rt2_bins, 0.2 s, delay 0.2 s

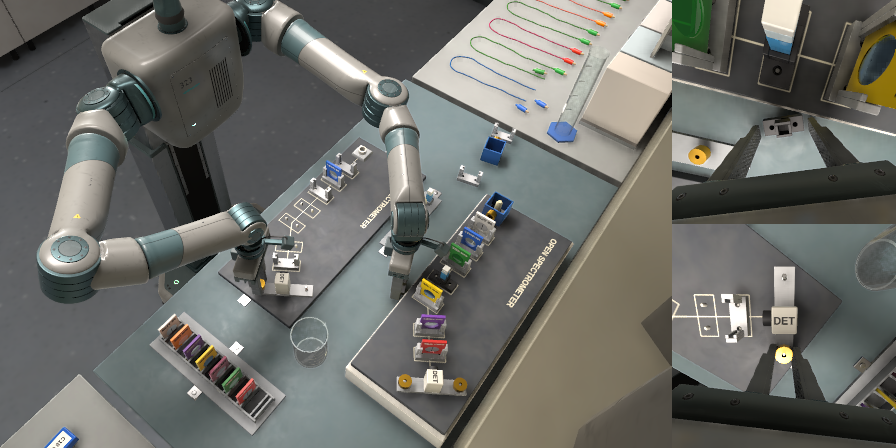R 487 -240 27, 0 0 -100, 45 -89 0, 26. L 741 -5 1, 1 0 -100, 39 -92 0, 79. Base. Camera 1043 -646 1243, -35 45 -82, 78 62 0

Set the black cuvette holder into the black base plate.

0 128 128 128 128 128 49 219 128 128 128 128 128 128 136 128 128 128
